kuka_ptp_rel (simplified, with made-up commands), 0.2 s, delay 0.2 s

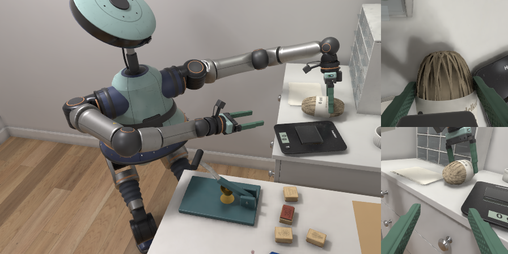R joints 95 -13 -108 93 -19 -21 -62, 305 343 91, 9 98 -17, 100 -9 0, 68. L joints 63 84 -39 63 89 -97 25, 400 628 81, 30 -11 -95, 68 -67 30, 80. Torso joints 139. Camera 1118 -287 816, -74 33 -59, 47 88 -10

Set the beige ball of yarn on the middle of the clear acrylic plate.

L: PTP_REL {A1 -0.84, A2 0.86, A3 -0.15, A4 1.15, A5 0.79, A6 1.18, A7 0.85}
L: GRIP(54.0)
